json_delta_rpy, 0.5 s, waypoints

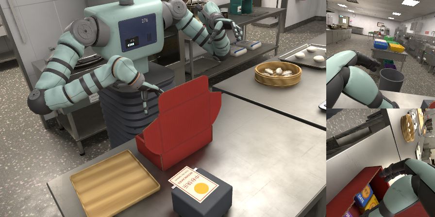R 360 -134 126, 40 -6 -91, -1 100 -7, 77, tips 13 -6 105, 18 84 105, 3 84 105. L 470 107 343, 43 -76 -49, -90 -36 -22, 81, tips 13 10 103, 18 -89 104, 3 -89 105. Base. Camera 1056 -590 591, -71 50 -49, 62 78 -10

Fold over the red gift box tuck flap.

{"right": {"position": {"x": 0.4, "y": -1.8, "z": -0.5}, "thumb": {"thumb_x": 0.6, "thumb_y": 0.9, "thumb_z": 0.0}, "index": {"index_x": -0.1, "index_y": -0.1, "index_z": 0.0}, "middle": {"middle_x": 0.7, "middle_y": 0.3, "middle_z": 0.0}}, "left": {"position": {"x": 0.4, "y": -2.3, "z": 0.0}, "rotation": {"roll": 0.0, "pitch": 0.0, "yaw": 0.1}}, "base": {"forward": -94.0, "left": -64.8, "turn_left": -0.4}}
